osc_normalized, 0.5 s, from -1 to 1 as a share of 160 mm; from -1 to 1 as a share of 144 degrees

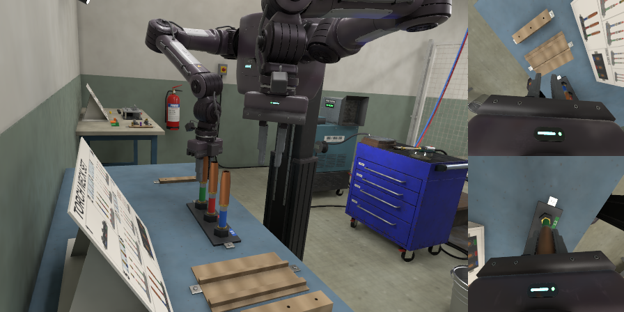R 339 18 115, 0 -1 -100, -99 -17 0, 26. L 449 400 285, 0 0 -100, 63 -78 0, 20. Base. Camera 867 796 434, -62 -74 -25, -78 62 8

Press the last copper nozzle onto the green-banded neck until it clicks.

[0.000, 0.000, 0.000, 0.000, 0.000, 0.000, 0.27, 0.000, 0.000, 0.000, 0.000, 0.000, 0.000, 0.64, 0.000, 0.000, 0.000]
